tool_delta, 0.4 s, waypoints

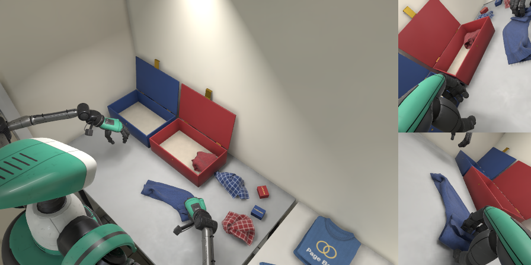R -50 1184 651, -9 97 24, -32 -25 91, 34, tips 15 20 124, 21 69 126, 4 70 125, -13 70 122, -28 69 109. L -389 1071 963, 0 100 1, -98 1 -20, 36, tips 15 -21 124, 21 -72 125, 4 -72 125, -12 -72 121, -27 -75 109. Base. Camera 1205, -1 73 69, 100 1 0

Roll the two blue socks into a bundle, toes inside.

R501500501502500500485t500507500i500490500m500492500r500491500l501492500 L501499500500500500501t500501500i500500500m500500500r500500500l500500500 B500500500
